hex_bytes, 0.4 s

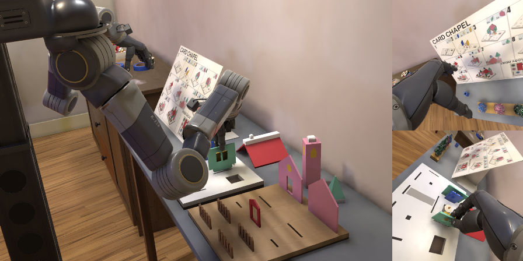R 20 545 1181, 1 100 2, -26 -1 97, 0, tips 15 37 125, 24 50 126, 6 53 125, -10 42 58, -21 41 52. L -247 411 1598, 0 100 0, -70 0 -72, 96, tips 15 12 123, 21 -106 124, 4 -106 125, -13 -107 122, -28 -104 102. Base. Camera 635, -4 39 92, 100 9 0

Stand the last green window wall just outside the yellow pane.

7FC806832800800800FFF800800800800800800800800800800800800800800800800800800800800800000800800800800800800800800800800800800800800800800800800
